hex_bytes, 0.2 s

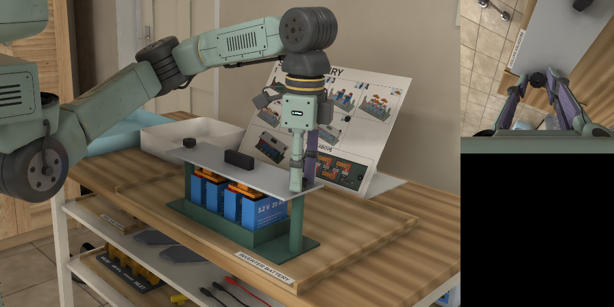R 124 316 848, 0 100 0, 36 0 93, 34. Base. Camera 471, 1 31 95, 100 -2 0

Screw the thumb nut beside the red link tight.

7FE7FC8027F88062BCA90800800800
